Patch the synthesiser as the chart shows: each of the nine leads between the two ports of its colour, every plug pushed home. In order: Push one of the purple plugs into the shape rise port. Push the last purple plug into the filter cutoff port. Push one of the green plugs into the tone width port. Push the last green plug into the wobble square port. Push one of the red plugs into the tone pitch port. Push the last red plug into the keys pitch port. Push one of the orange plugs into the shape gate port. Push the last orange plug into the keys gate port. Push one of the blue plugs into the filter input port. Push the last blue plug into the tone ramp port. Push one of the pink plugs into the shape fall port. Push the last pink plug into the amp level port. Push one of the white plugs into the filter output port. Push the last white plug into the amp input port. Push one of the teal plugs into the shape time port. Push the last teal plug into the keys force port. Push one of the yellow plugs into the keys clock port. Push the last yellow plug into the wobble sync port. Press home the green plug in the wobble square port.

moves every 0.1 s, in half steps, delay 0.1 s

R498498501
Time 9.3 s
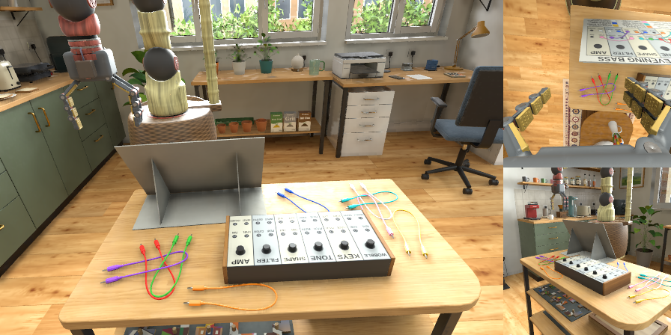C528 R405557419500600499599500514132e408433510

B500503499
B501511498
B501521496
B502532493
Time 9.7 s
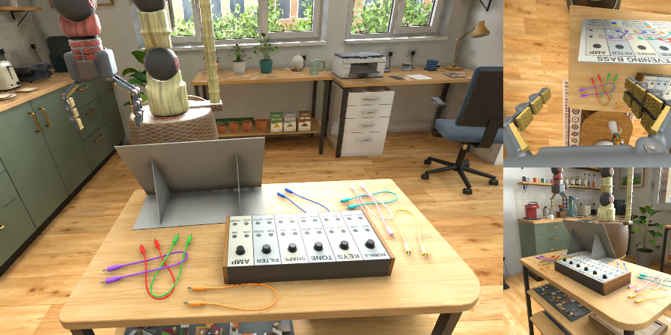C528 R406557419500600499599500513132e410433510

B502542491
R505496503 B503550490
B503557489
B504563487
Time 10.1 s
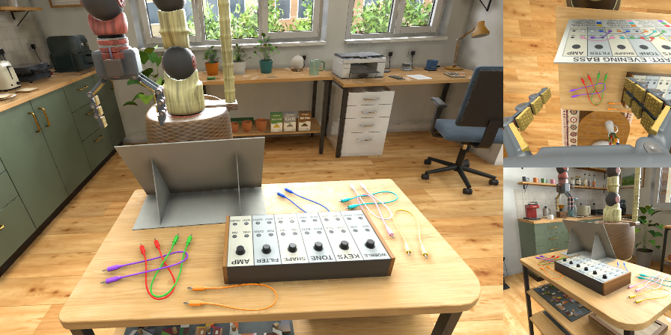C528 R420557421500600499599500511132e426433511

B504566486
B504567486
B504567487
B504564487
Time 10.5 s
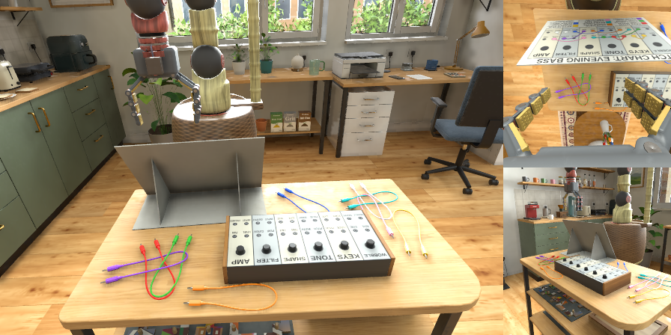C528 R445557422500600499600500507132e451433512

B503560488
B503554489
B503546490
B502536492
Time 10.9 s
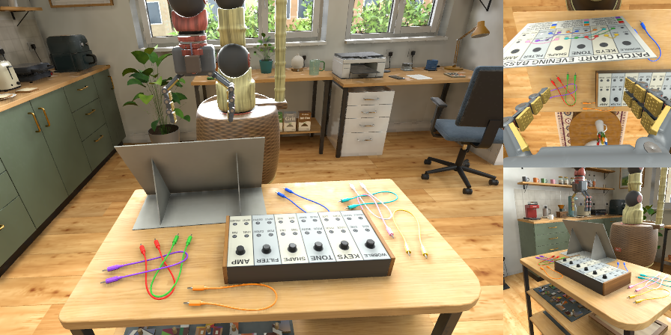C528 R465557423500600499600500503132e475433512

B501526495
B501516497
hold
hold
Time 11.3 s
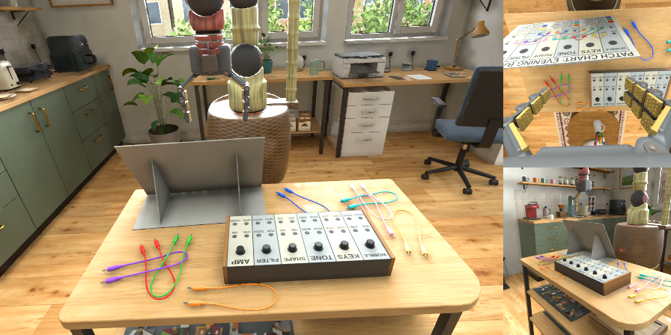C528 R473557423500600499600500502132e486433512

hold
hold
hold
R490506495500506500460
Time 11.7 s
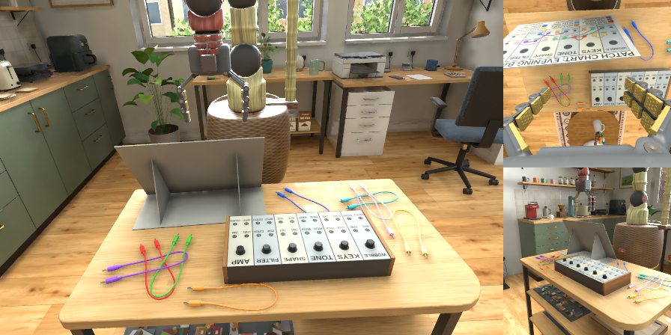C528 R472557423500600499600500502132e487433512

R476516484500512500460
R457532471500522500460
R444544458500530500500
R433554452500534500460
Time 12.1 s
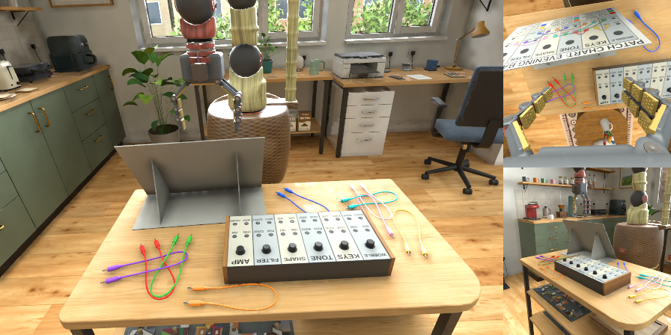C528 R466562418500600500600500490124e485435507

R429556450498536501460
R428556448498538501460
R428554448498538501460
R429556447498538501460
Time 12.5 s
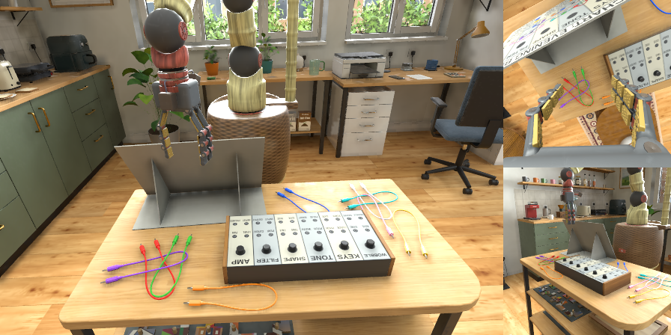C528 R452574407501600501593500464088e477444491

R429556447497538503460
R428556446497538503460
R428556446497538503461
R428556446498538501500
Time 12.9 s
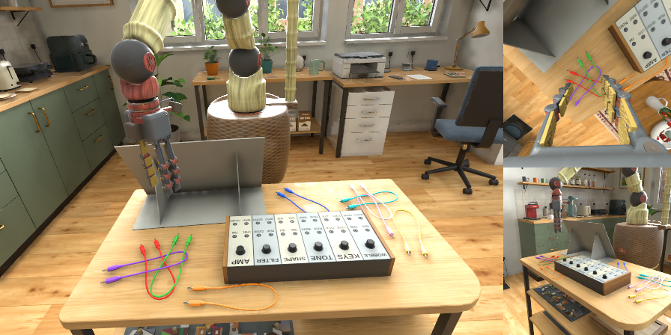C528 R436587395500600500580500440052e467455477

R431556446498538501500
R429556444497538503500
R429556444498538504500
R431556446500538503500
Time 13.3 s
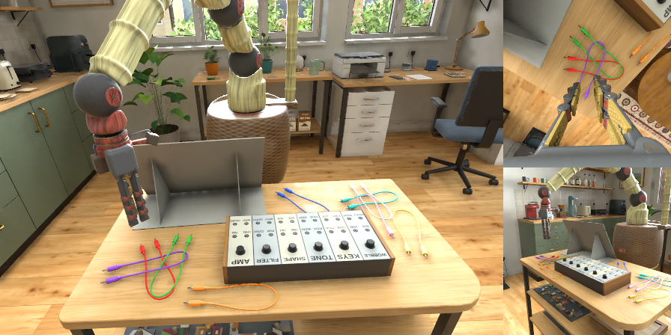C528 R421599383501600501560500420026e458470465

R431556446498538501500
R439558452497534503500
R448558460497528503500
R469548476497518503500
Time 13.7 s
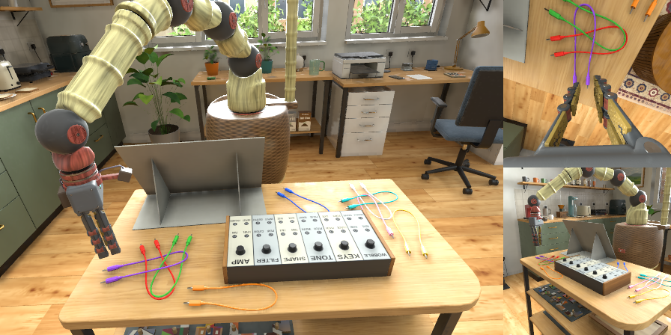C528 R407613372501600501538501407026e448489455

R489536491
R502516499
hold
R501494502
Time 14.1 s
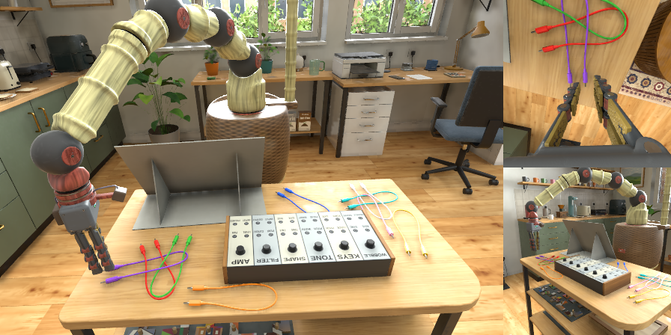C528 R404620369500600501532501405026e446498451

hold
hold
hold
R503494503
R505492503
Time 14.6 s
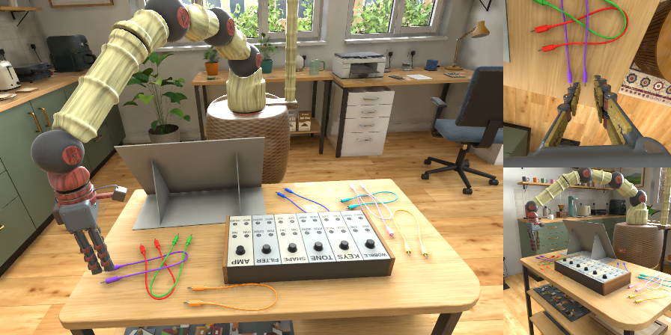C528 R404620369500600500533500405026e446498451

hold
hold
hold
R504506505500502500500
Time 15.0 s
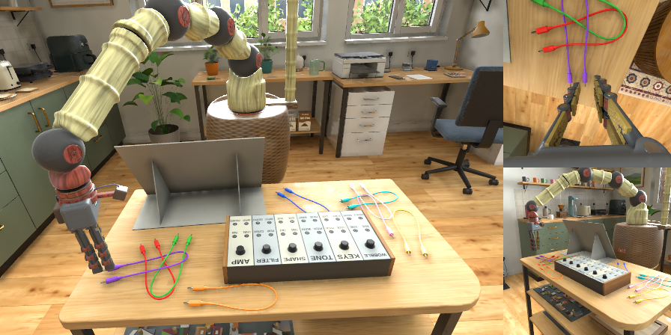C528 R405619370500600500533500405026e446497452

R506518508
R510536512500504500500
R513546512
R512550511
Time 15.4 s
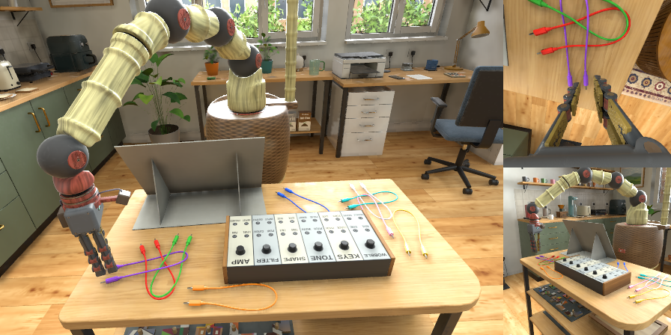C528 R405624370500600500531500405026e446499451

R508546509500502500500
R504536505
R503524503
R501510502
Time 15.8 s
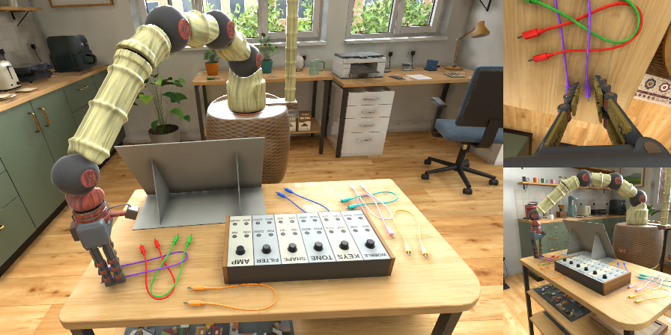C528 R407634372500600501529501404026e445504449

hold
hold
R503498503500500500480
hold
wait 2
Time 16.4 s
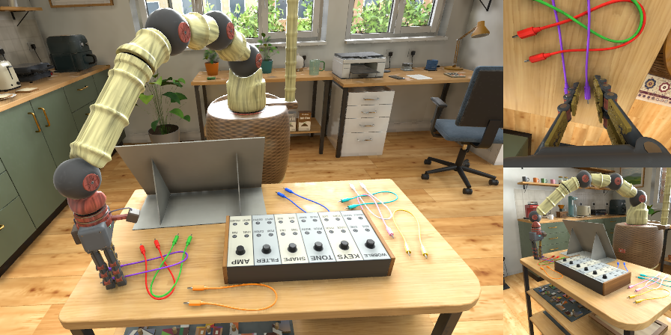C528 R407636372500600500530500404026e445505449

hold
hold
R500496503
hold
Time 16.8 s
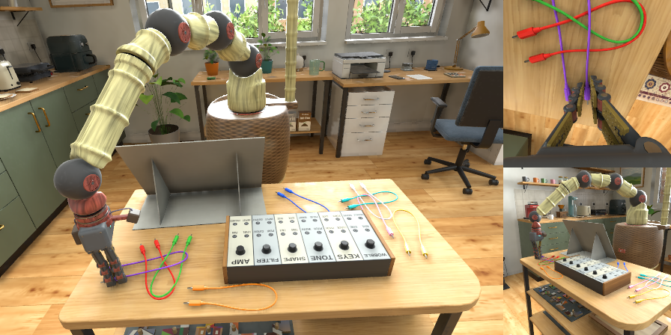C528 R407636372500600500530500404011e445505449

hold
hold
R501496502498500501504
hold
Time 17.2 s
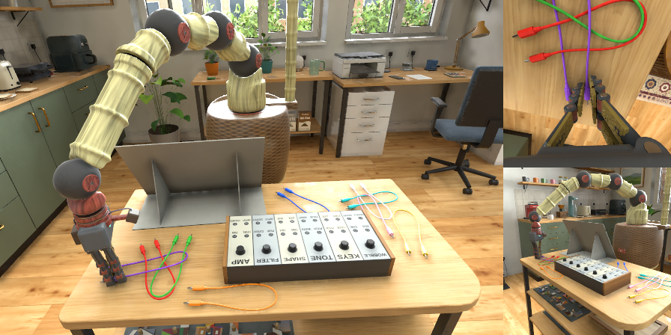C528 R407636372500600500530500404010e445506449

R503496503500500500500
hold
hold
hold
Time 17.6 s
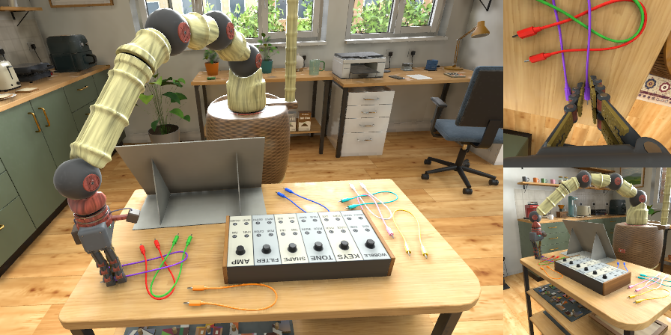C528 R407636372500600500530500404010e445505449

hold
R501484502
R503470500
R503450500500496500500
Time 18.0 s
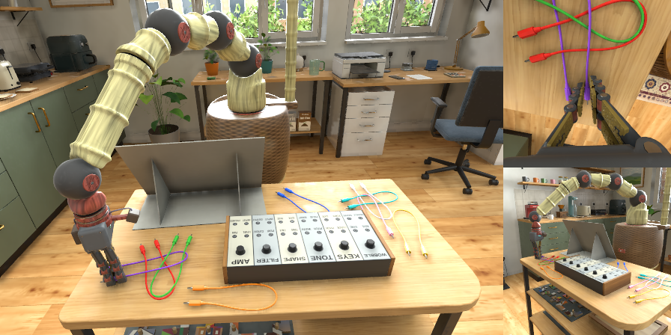C528 R407636372500600500530500404010e445505449

R505436503500492500500
R508418501500484500500
R513410502500476500500
R516404500500464500500
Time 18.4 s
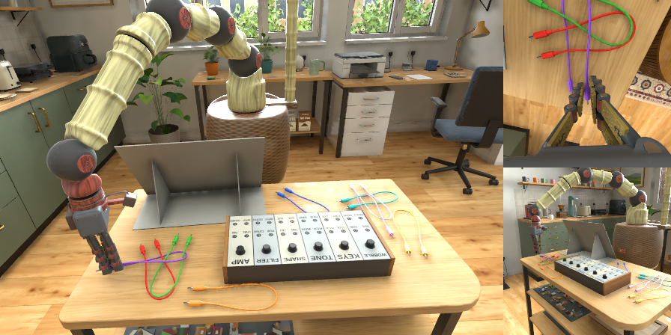C528 R407623372500600500535500406010e447496452

R518404500502454499500
R520406499502446499500
R521410498502438499500
R519412494502432499500
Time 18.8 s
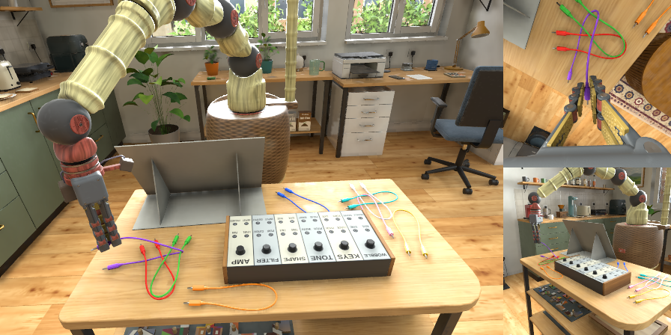C528 R411604371500600499563500422010e451484456

R519412492502428499500
R519414492502426499500
R518414493500426500500
R516412494500428500500
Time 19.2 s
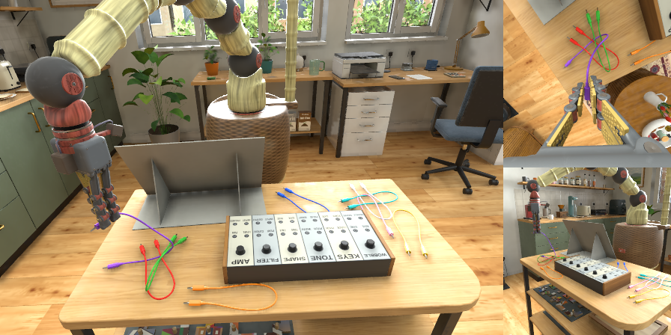C528 R415586370500600500593500463010e454476459

R516408497500428500500
R516408500502428499500
R515408503502430499500
R517408501500432500500
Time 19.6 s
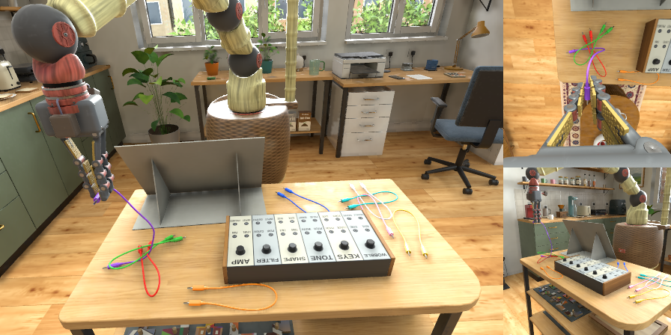C528 R418568369500600500599500515010e458469463

R518410503500434500500
R519410507502438499500
R519412507502440499500
R516422507499448498500
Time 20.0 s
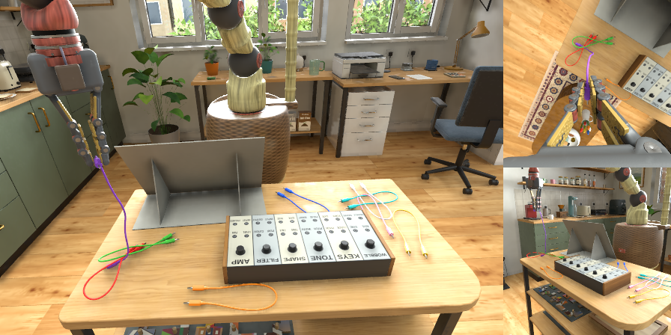C528 R421550369500600500580500559010e460463466

R516436507500456500500
R512452505500468500500
R511464504500478500500
hold
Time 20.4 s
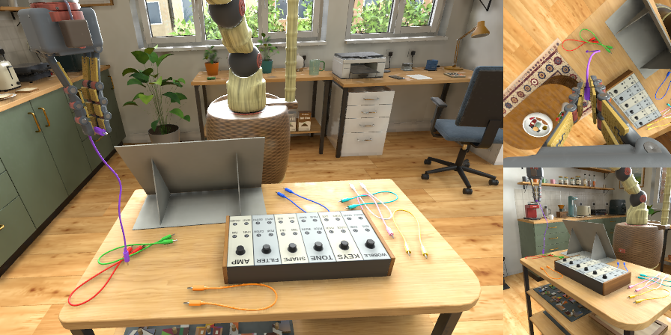C528 R424536370500600500557501582010e462459469

R504492505500496500500
R503496503
hold
hold
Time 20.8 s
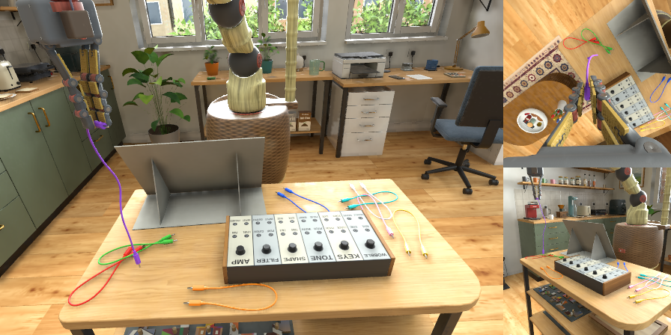C528 R424534370500600500552500585010e463459469

hold
hold
hold
hold
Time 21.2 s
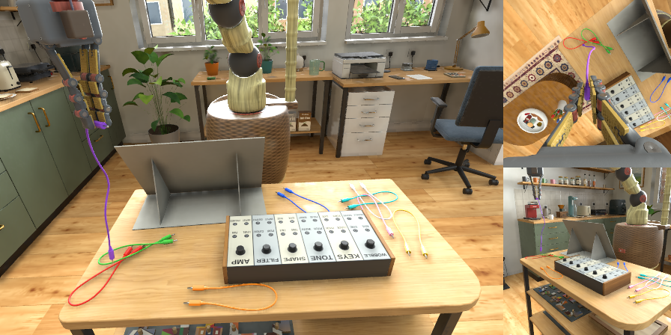C528 R425534370500600500553500585010e463459469

hold
hold
hold
hold
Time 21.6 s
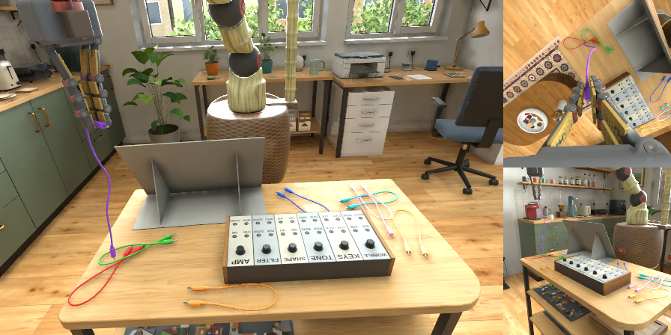C528 R425534370500600500553500585010e463459469

hold
hold
hold
hold
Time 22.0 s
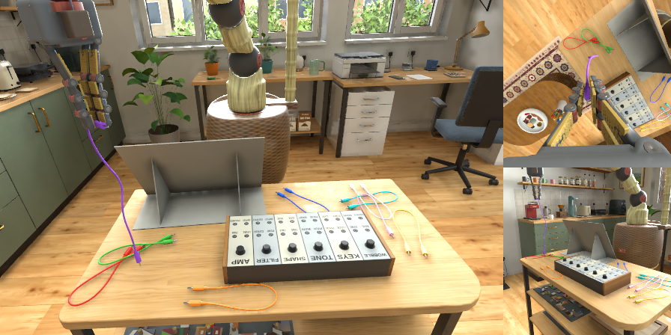C528 R425534370500600500553500585010e463459469

hold
hold
hold
hold
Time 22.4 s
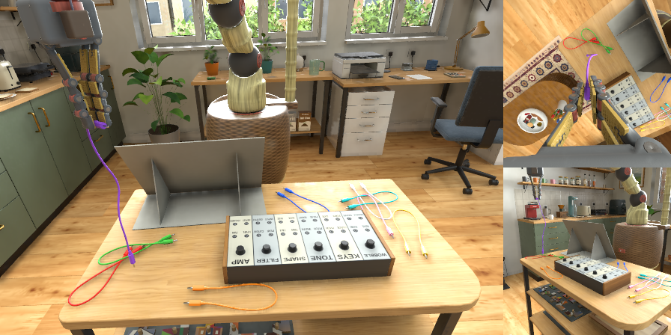C528 R425534370500600500553500585010e463459469

hold
hold
hold
hold
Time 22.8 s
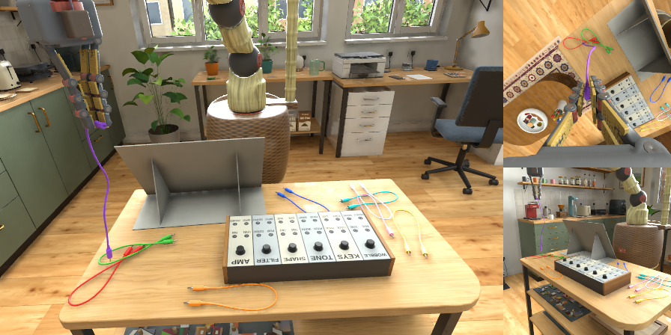C528 R425534370500600500553500585010e463459469

hold
hold
hold
hold
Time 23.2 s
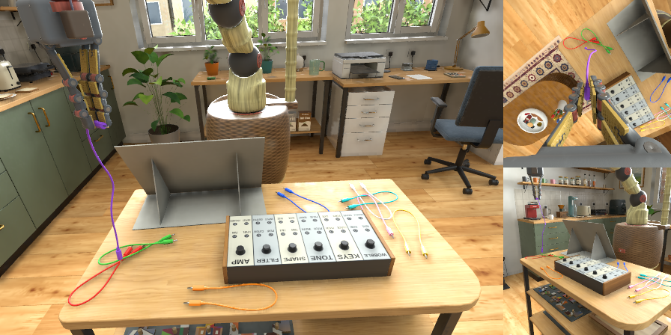C528 R425534370500600500553500585010e463459469

hold
hold
hold
hold
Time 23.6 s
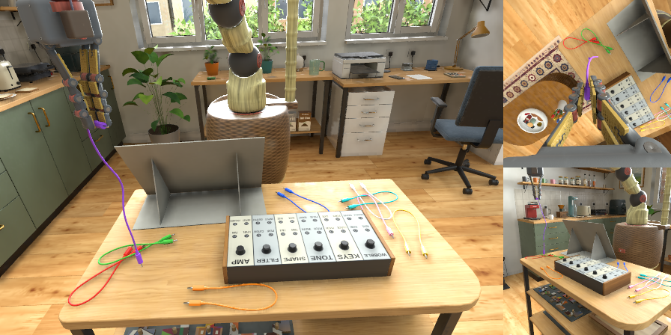C528 R425534370500600500553500585010e463459469

hold
hold
hold
hold
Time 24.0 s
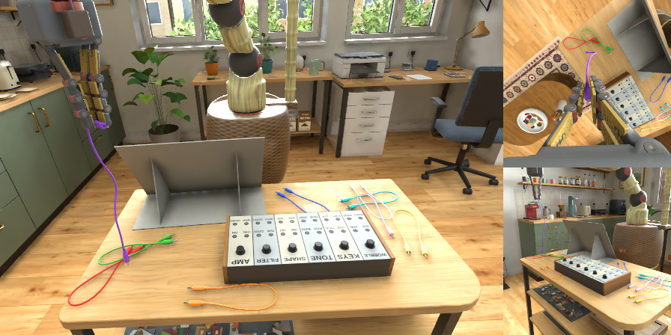C528 R425534370500600500553500585010e463459469

hold
hold
hold
hold
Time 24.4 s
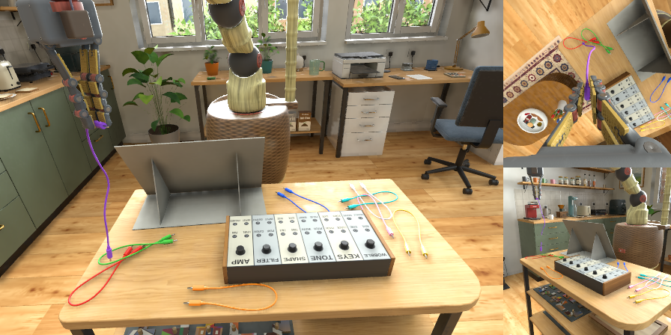C528 R425534370500600500553500585010e463459469

hold
hold
hold
hold
